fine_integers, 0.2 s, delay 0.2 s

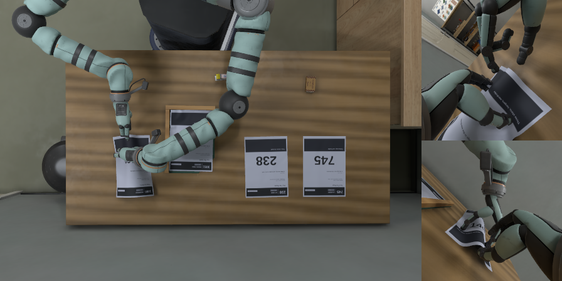R 606 -8 46, 58 22 -79, 74 27 62, 19, tips 13 17 104, 13 61 105, 6 37 62. L 665 20 12, 1 -1 -100, -35 94 -1, 66, tips 15 -3 104, 18 -86 105, 4 -76 105. Base. Camera 536 232 1313, 0 2 -100, -34 94 2
60556,-788,4555,15211,21876,7540,1888,1263,1748,10440,1291,6116,10550,565,3675,6175,66454,2017,1196,-5555,30864,-186,6563,1526,-304,10433,1843,-8612,10528,366,-7642,10547,0,0,0

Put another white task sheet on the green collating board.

63229,-500,2559,15209,21873,7558,1887,1278,1814,10447,1292,6104,10550,564,3676,6135,66464,2021,843,-5539,30897,-111,6377,1547,-549,10452,1859,-8750,10479,337,-7706,10528,1,-15,-5
